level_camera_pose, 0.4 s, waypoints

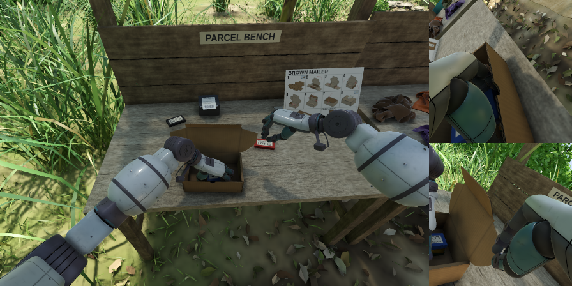R 202 540 564, -34 91 24, -68 -41 61, 1, tips 22 47 153, 29 66 155, 5 69 154. L -3 743 495, 1 99 11, -100 1 -6, 94, tips 20 1 153, 29 -114 154, 6 -114 154. Base. Head 0 46. Camera 766, 0 72 70, 100 0 0
R551635391466591524432459561001t500500500i500500500m500500500 L499686374501599511400501494094t500500500i500500500m500500500 B500500500 E500500

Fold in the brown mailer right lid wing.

R553646405456589506416456533000t500510498i500493498m501495499 L499690374501599511400501494091t501497501i501500500m500501501 E499500
